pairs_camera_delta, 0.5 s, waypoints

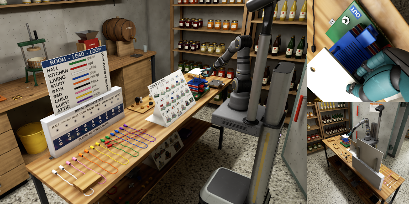R 398 -246 1883, -80 -14 59, 14 90 41, 0, tips 13 34 103, 18 44 105, 4 44 105. Base. Camera 823, -4 -90 -44

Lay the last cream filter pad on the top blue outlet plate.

position x=+1 y=+24 z=+12 rotation rx=+0.8 ry=+0.8 rz=-0.6 thumb thumb_x=+3 thumb_y=+25 thumb_z=-13 index index_x=-1 index_y=-18 index_z=-10 middle middle_x=+0 middle_y=-11 middle_z=-7 | base forward=+0 left=+0 turn_left=+0.0
